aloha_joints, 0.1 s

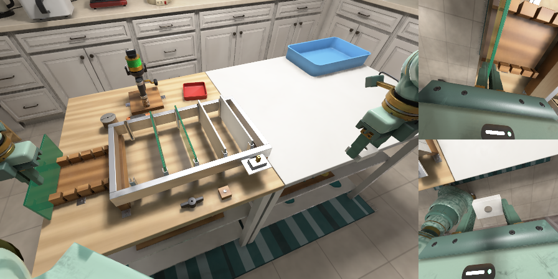R joints 103 40 -99 89 127 -104 41, 528 -246 183, 1 0 -100, 64 -77 1, 55. L joints 81 114 -98 117 108 -79 65, 221 536 94, 0 1 -100, 64 -77 -1, 5. Torso joints 326. Base. Camera 132 6 543, 63 23 -74, 33 -94 -1
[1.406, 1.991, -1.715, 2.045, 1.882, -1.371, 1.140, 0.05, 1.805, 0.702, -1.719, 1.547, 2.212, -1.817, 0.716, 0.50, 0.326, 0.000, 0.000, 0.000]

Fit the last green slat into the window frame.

[1.391, 2.026, -1.630, 2.069, 1.950, -1.437, 1.147, 0.00, 1.801, 0.663, -1.724, 1.561, 2.204, -1.801, 0.760, 0.41, 0.327, 0.000, 0.000, 0.000]
